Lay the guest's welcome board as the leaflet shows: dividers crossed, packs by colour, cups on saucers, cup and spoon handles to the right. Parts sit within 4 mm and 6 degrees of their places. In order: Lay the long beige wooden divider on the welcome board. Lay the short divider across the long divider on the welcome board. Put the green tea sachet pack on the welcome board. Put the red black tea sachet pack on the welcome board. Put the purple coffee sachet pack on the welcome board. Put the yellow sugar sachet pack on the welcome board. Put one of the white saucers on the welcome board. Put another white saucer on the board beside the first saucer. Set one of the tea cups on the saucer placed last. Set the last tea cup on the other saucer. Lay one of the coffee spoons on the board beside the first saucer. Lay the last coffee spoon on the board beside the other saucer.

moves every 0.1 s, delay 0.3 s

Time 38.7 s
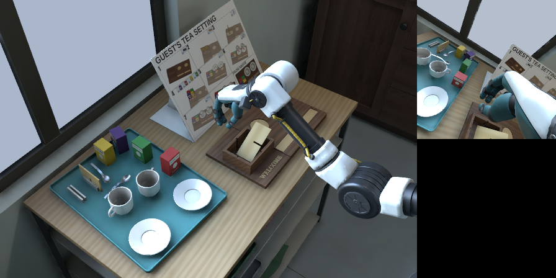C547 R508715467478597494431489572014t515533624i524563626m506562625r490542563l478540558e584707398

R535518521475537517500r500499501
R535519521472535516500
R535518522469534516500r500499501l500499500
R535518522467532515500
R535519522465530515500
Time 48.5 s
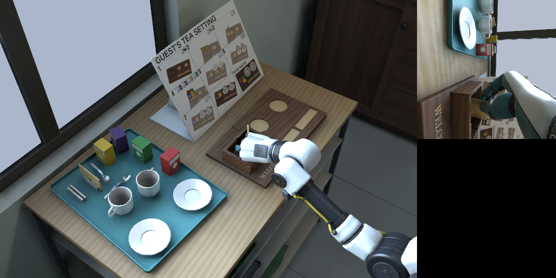C547 R523746468494567574401489502000t515540625i524553626m507555626r490543556l478542551e599734375

hold
Rt501505499i499497499m499497499
Rt500501500i500499500m500499500
Rt500498500i500502500m500502500
Rt500496500i500504500m500505500
Rt500490499i500512500m500510499r500499502l500499501
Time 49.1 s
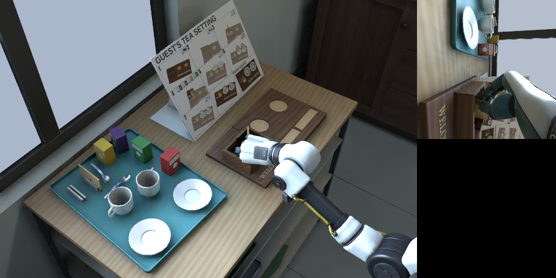C547 R523747468494567574401489502000t515539625i524554626m507555627r490543556l478542551e599734375

Rt500488499i500512499m500511499r501496503l500500503
Rt500492499m500507499r500499505l500499503
Rt500496500i500503500r500499504l501498506
Rr500502505
Rm500499500r500499505l500500503
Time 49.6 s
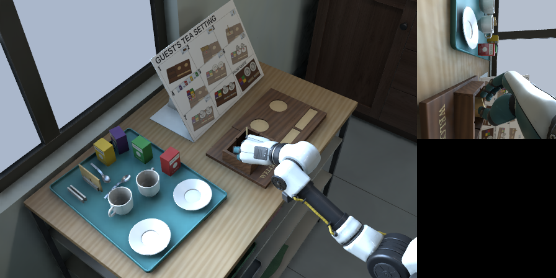C547 R523747468494567574401489502024t515528624i524566625m507567626r490540559l478541553e599734375

Rr500499504l500500502
hold
R500493500497500500500t500501500r500500501
R500484502492500499500l501500501
R500476508482499498500
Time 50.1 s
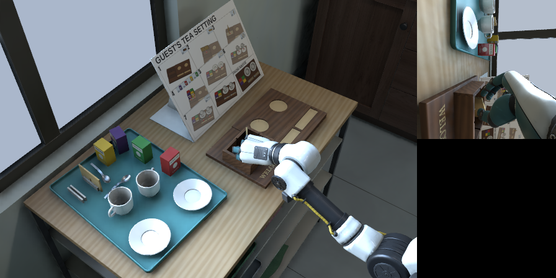C547 R523747468494567574401489502025t515527624i524567626m507566625r490540565l478539559e599734375

R500477515471498497500
R501482521465497497500
R501489520466497497500
R501493518469497498500
R501495515474498498500
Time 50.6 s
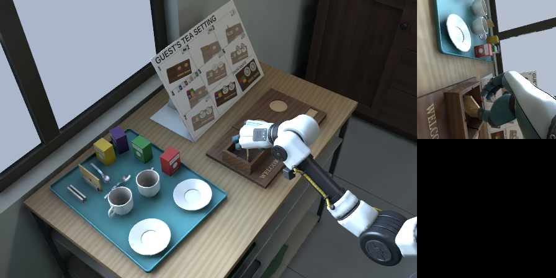C547 R522741472496587548400494503024t515528624i524567626m507566625r490540566l479539560e595723392

R501496513479499499500
R501497510483499499500
R500497508487499500500
R500497505491499500500
R501498501
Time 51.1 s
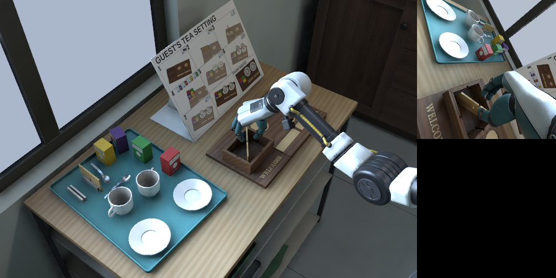C547 R522740478500599511400499501024t515528624i524566626m507566625r490540566l479539560e592704409

R502498497498500500500
hold
R502498497
hold
hold
